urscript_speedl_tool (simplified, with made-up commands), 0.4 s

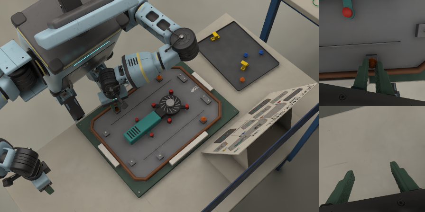R -445 1301 416, 0 100 0, -66 0 75, 70. L -222 1396 772, 0 100 0, -91 0 -41, 14. Base. Camera 1438, -2 87 49, 100 3 0

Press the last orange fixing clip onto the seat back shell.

right: speedl(in_tool([0.000, 0.000, 0.000, 0.00, 0.00, 0.00]), a=5)
right: rq_move(93)
left: speedl(in_tool([0.000, 0.001, -0.006, 0.00, 0.00, 0.00]), a=5)
left: rq_move(194)
set_base([0.000, 0.000, 0.000])
